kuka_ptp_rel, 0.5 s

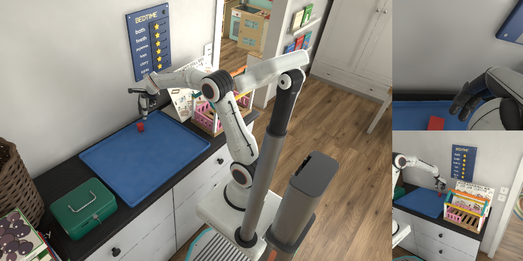R joints 3 27 90 -23 37 32, 764 -32 137, 1 21 -98, 85 -52 -10, 41, tips 21 36 177, 34 97 178, 9 98 178, -14 57 94, -30 55 85. Torso joints 571. Base. Camera -237 675 1086, 49 -57 -67, -75 -66 2

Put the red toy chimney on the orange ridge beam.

PTP_REL {A1 -3.06, A2 6.65, A3 -2.99, A4 -8.42, A5 -7.25, A6 -2.49}
GRIP(40.4)
